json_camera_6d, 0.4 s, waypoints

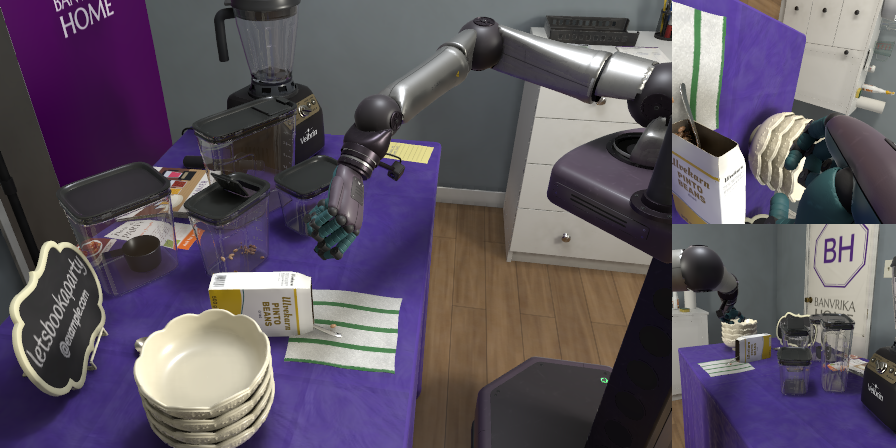R -43 32 952, -76 59 28, 31 70 -64, 13, tips 17 27 107, 18 66 108, 6 44 74, -10 40 66, -21 39 60. Camera 745, -2 -83 -56
{"arm": {"position": [-0.043, 0.032, 0.952], "rotation": [0.572, 0.396, 0.718, 0.312, 0.705, -0.637], "gripper": 0.013, "thumb": [0.017, 0.027, 0.107], "index": [0.018, 0.066, 0.108], "middle": [0.006, 0.044, 0.074], "ring": [-0.010, 0.040, 0.066], "little": [-0.021, 0.039, 0.060]}}

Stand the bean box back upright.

{"arm": {"position": [-0.061, 0.039, 0.948], "rotation": [0.825, 0.447, 0.346, 0.035, 0.571, -0.820], "gripper": 0.013, "thumb": [0.017, 0.027, 0.106], "index": [0.017, 0.067, 0.108], "middle": [0.006, 0.044, 0.074], "ring": [-0.010, 0.040, 0.066], "little": [-0.021, 0.039, 0.060]}}
